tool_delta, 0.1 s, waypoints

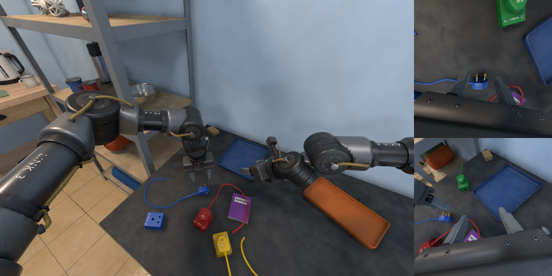R 168 490 416, -34 70 63, 88 0 47, 70. L -24 563 425, 9 99 7, 99 -10 14, 54. Base. Camera 1433, 0 64 77, 100 0 0

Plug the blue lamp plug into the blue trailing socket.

R481515469498500502500 L485504498511494486500 B500500500
